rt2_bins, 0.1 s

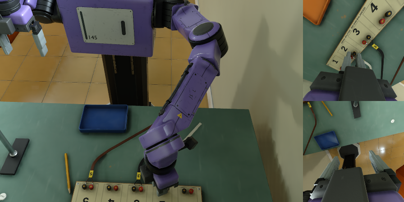R 390 -165 270, 0 0 -100, 0 -100 0, 94. L 655 239 54, 0 0 -100, -88 -48 0, 19. Base. Camera 962 253 722, -67 -7 -74, -10 99 -1

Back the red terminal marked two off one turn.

0 128 128 128 128 128 128 0 129 133 127 128 128 84 204 128 128 128
